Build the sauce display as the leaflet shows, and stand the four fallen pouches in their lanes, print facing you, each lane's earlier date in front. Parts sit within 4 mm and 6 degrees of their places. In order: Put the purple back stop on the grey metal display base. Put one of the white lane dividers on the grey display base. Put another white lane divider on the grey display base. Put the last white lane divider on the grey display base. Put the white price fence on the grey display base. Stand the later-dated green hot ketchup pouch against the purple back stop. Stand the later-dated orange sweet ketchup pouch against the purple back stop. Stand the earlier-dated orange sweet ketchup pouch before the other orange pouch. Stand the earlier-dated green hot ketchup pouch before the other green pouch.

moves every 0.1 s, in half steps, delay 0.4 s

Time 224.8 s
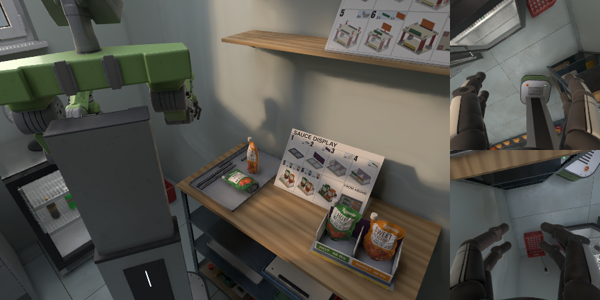C533 R439675618500600500421500438052t519466647i518534646m482534646r482467647e443629542 L320662575500600500596500529126t518574647i518426647m482426647r482574647e339615501

B459484440
B453482432
B451481430
B453482432
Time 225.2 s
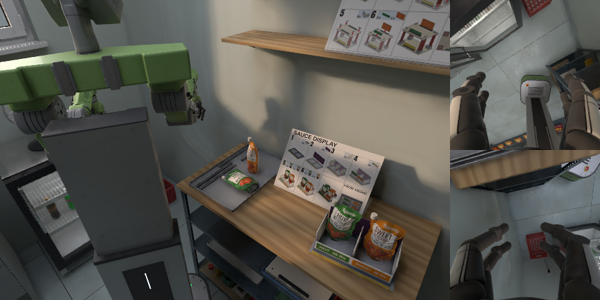C533 R449676614501600500419501442052t519466647i518534646m482534646r482467647e451630537 L328662576501600499597499524126t518574647i518426647m482426647r482574647e344615500

B459484440
B467487451
B477491466
B489496483
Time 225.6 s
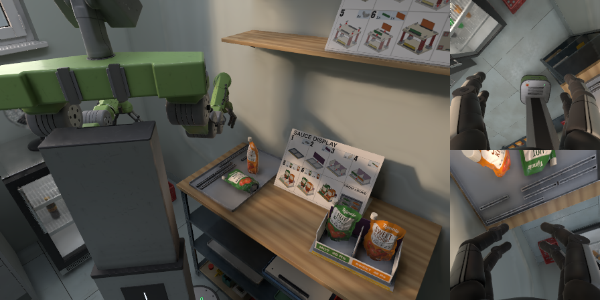C533 R495675585500600500409500458052t519466647i518534646m482534646r482467647e480630510 L369661570500600500600500505126t518574647i518426647m482426647r482574647e369615494

hold
hold
hold
hold
